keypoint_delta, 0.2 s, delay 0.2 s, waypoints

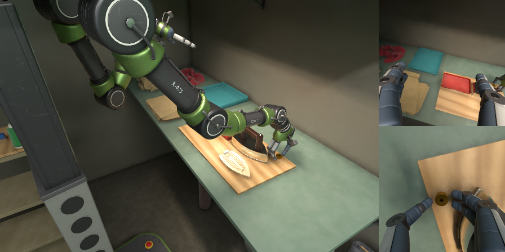R 369 715 834, 0 100 0, -94 -1 -35, 35, tips 0 -26 146, 12 27 147, -12 26 147. L -44 287 1139, 65 58 50, 61 -1 -79, 126, tips 0 75 145, 12 -74 147, -12 -74 147. Base. Camera 1646, -2 55 84, 100 4 0

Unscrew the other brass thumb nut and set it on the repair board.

R490422508499500489502500511t500500500i500499500m500500500 L500500500499501499501499501 B500500500
